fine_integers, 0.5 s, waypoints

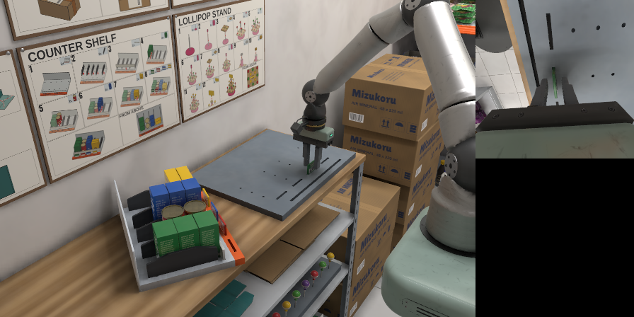R 508 -200 47, 1 0 -100, 100 0 1, 25. Base. Camera -77 885 688, 56 -69 -45, -79 -61 -3
50752,-19977,4657,22168,22223,83,2497,0,0,0

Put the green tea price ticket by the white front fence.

50752,-19976,4750,22162,22226,81,0,5,1,0
